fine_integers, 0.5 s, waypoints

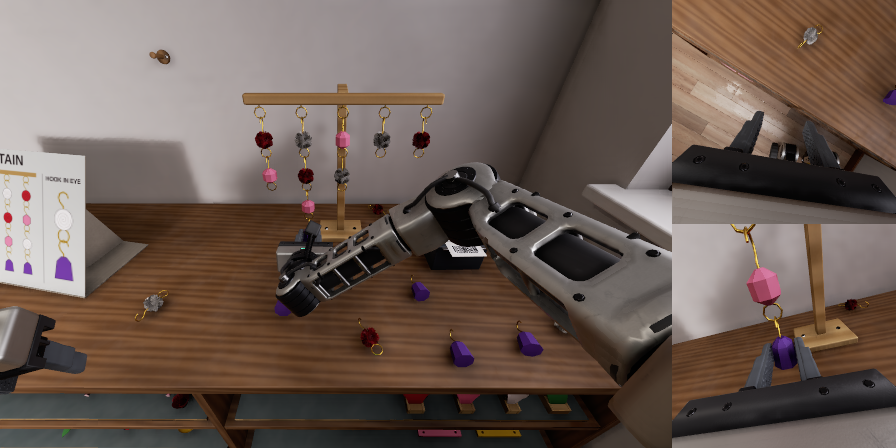R 616 -137 857, 93 -32 -18, -33 -94 -2, 29. L 376 240 931, 34 0 -94, 0 -100 0, 56. Base. Head -19 35. Camera 123 -29 1244, 77 -27 -58, -33 -94 0
61643,-13675,85693,22310,-3954,18743,2916,37649,24015,93076,30911,-21,5484,5571,0,0,0,-3392,6162

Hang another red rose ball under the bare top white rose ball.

60889,-13409,85893,22306,-3955,18743,5616,37650,23985,93082,30911,-22,5483,5571,-1,0,5,-3387,6162
